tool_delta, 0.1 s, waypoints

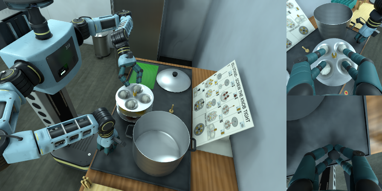R -116 718 330, 0 100 0, -51 0 -86, 2, tips 19 -10 130, 19 8 130, -19 11 130, -19 -12 131. L -22 542 578, 31 67 -68, -91 0 -41, 41, tips 19 29 131, 19 -29 131, -19 -29 131, -19 29 131. Base. Camera 1556, 4 74 67, 100 -5 0

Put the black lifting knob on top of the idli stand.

R495491410499500490498t500506497i500489495m500489495r500513495 L468411494506507495501t500500500i500499500m500500500r500500500 B500500500
